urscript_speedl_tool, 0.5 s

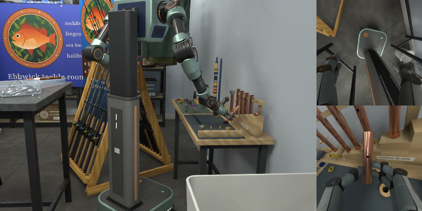R 439 420 1585, 71 50 49, 41 27 -87, 16, tips 0 -21 144, 12 13 146, -12 11 146. L -192 381 1949, 9 97 -20, 85 -19 -50, 126, tips 0 75 145, 12 -74 147, -12 -74 147. Base. Camera 496, 0 22 97, 100 -1 0

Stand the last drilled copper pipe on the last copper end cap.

speedl(in_tool([0.084, 0.108, -0.046, -0.40, 0.58, -0.15]), a=5) # right
rq_move(252) # right
set_thumb([0.000, 0.000, 0.000]) # right
set_index([0.000, 0.000, 0.000]) # right
set_middle([0.000, 0.000, 0.000]) # right
speedl(in_tool([0.000, 0.000, 0.000, 0.00, 0.00, 0.00]), a=5) # left
rq_move(0) # left
set_thumb([0.000, 0.000, 0.000]) # left
set_index([0.000, 0.000, 0.000]) # left
set_middle([0.000, 0.000, 0.000]) # left
set_base([0.000, 0.000, 0.000])
